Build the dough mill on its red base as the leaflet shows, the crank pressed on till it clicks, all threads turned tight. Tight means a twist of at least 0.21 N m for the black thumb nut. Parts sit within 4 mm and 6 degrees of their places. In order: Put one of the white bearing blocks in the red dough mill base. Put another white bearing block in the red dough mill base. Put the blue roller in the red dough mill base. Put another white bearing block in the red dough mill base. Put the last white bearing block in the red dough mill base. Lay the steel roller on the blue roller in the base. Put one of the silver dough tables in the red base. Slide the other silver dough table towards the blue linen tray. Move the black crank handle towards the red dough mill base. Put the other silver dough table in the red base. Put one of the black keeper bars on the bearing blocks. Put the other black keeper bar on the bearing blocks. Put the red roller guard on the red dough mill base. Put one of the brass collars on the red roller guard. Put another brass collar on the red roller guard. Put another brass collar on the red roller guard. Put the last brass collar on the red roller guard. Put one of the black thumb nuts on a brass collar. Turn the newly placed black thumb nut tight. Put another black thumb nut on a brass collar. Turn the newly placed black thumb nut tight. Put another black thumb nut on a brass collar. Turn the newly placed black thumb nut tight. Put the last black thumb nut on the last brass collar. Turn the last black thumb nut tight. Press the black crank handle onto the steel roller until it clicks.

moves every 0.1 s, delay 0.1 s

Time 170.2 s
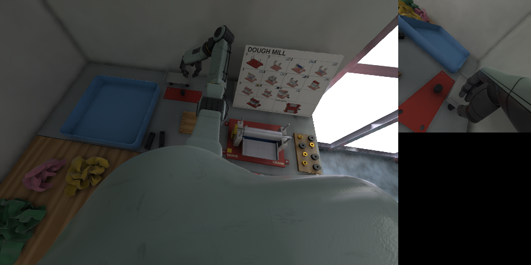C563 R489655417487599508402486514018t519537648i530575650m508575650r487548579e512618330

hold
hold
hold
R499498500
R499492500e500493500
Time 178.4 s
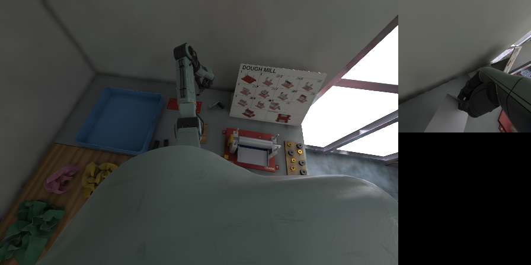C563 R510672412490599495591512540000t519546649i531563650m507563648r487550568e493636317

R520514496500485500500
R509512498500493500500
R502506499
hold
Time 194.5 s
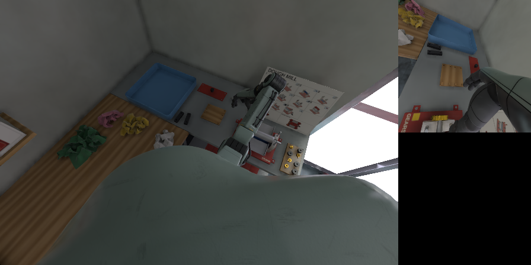C563 R552685380503598480457519589101t519496648i531616650m508616650r487548580e526647295

R438518508504520500500
R438520509504521500500
R438519509505520500500
R438519508505520499500
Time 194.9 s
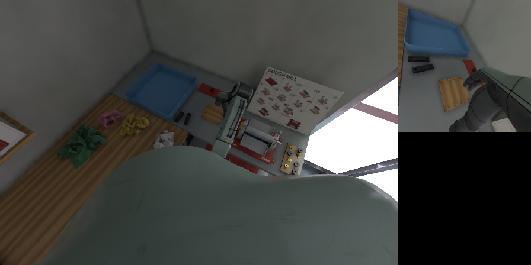C563 R524693384498599486487513598101t519496648i531616650m508616650r487548580e509656284

R439519508504520499500
R440519509504519499500
R441518509505519498500
R442518508504519498500
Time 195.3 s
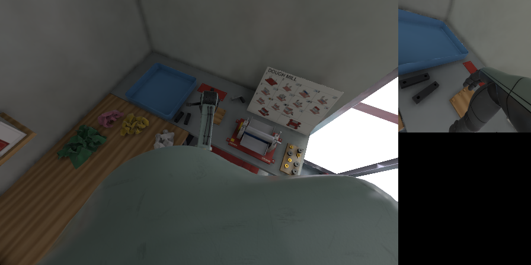C563 R498701388497600493518507598101t519496648i531616650m508616650r487548580e497660277

R443519507504518498500
R445520508504517498500
R448521508503516498500
R459519506502513498500
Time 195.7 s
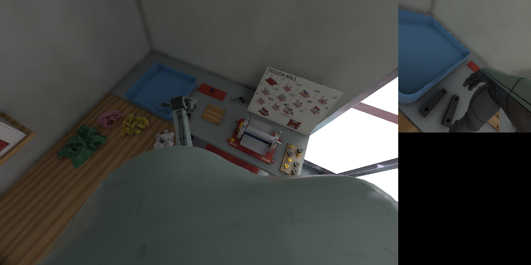C563 R476708392499600498541502591101t519496648i531616650m508616650r487548580e487658281

R474517503502509499500
R487510501
hold
R500500500
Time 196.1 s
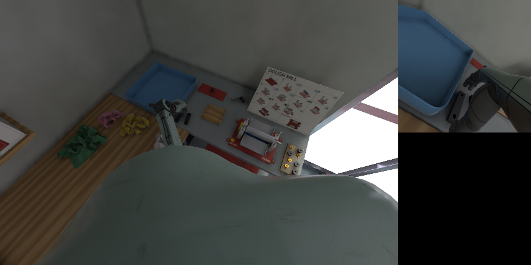C563 R466714393501600500551499586101t519496648i531616650m508616650r487548580e483657283

hold
hold
hold
R501502500
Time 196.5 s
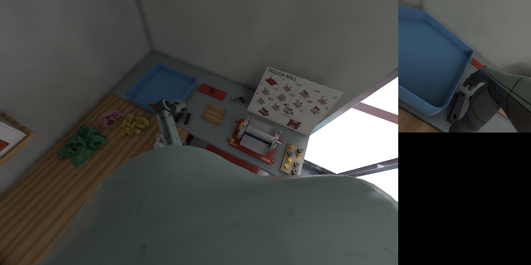C563 R466715393501600500550499586101t519496648i531616650m508616650r487548580e483657283

R501504499500500501500
R501509499
R500512500
R500512500
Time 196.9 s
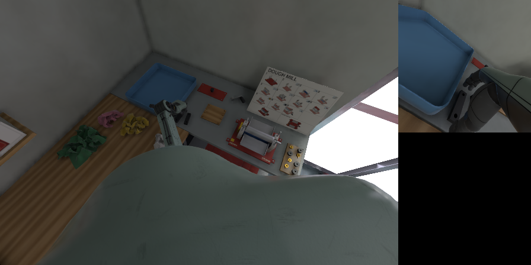C563 R467718393500600500550500586101t519496648i531616650m508616650r487548580e483657283

R500509500
R500505500
hold
R500500500
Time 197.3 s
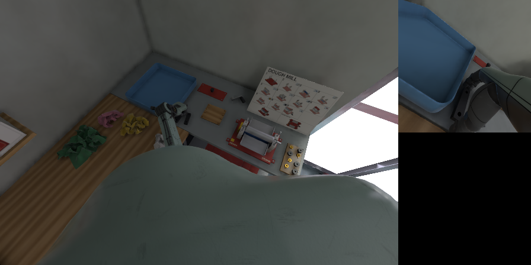C563 R467721393500600500550500586101t519496648i531616650m508616650r487548580e483657283

hold
Rt500503501i500499500m500499500
Rt500507501i500496500m500495500
Rt500510500i500492500m500492500
Rt500510500i500490500m500490500
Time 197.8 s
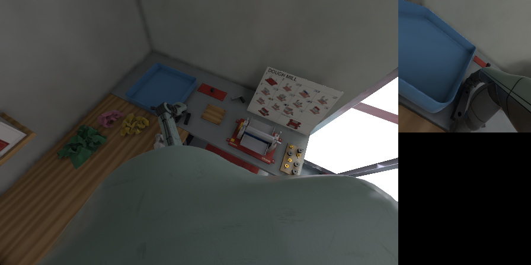C563 R467721393500600500550500586090t519503649i531611650m508612650r487548580e483657283

Rt500505500i500495500m500495500
Rt501509501i500496501m500496500r500500499
Rt502527499i499489501m499489499r500500497
Rt503543495i498480500m499480497r500500496
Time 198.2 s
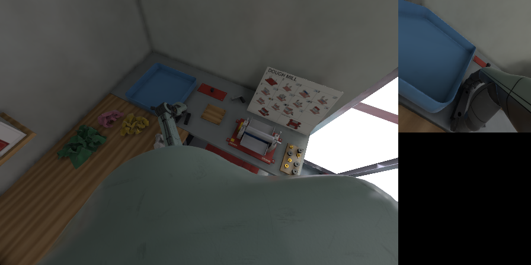C563 R467721393500600500550500586082t520507649i531608651m508608650r487548578e483657283

R501498500t502543494i498479499m499479497r500500496
R504488499t502543493i499477499m500477496r500500496
R510476497r500500497
R526470492r500500497
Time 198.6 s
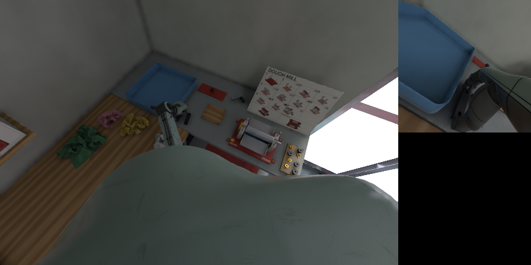C563 R469716392500600501550500586081t520507649i531608650m508608650r487548573e484657281

R544470486r500501497
R556472482
R561475481r500501497
R563478481
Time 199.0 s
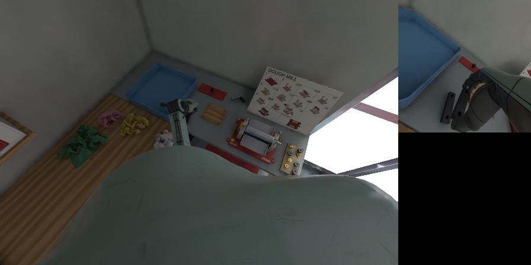C563 R491703385499600501550500586081t520507649i531608650m508608650r487549570e492661272

R563480481499499499500
R563480480r500502499
R563480480
R564480480
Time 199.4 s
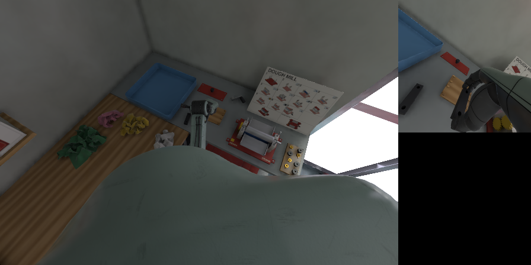C563 R523693375500600500549500587081t520507649i531608650m508608650r487551568e498663266

R564480481
R563480481
R563481481
R561483482500500499500
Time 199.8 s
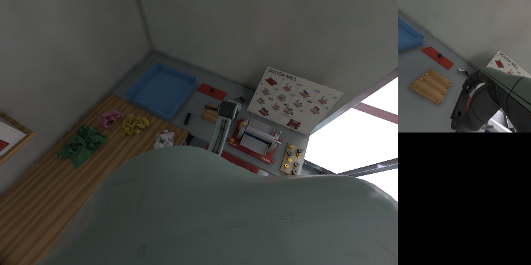C563 R547685367500600500549500587081t520507649i531608650m508608650r487551568e505662266

R556486483
R543493487
R529500491499500499500
R515501496
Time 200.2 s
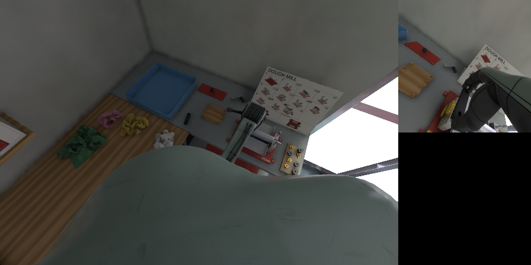C563 R567682361500600500549500587081t519507649i531608650m508608650r487551568e512661268

R504500499
hold
hold
R499509500
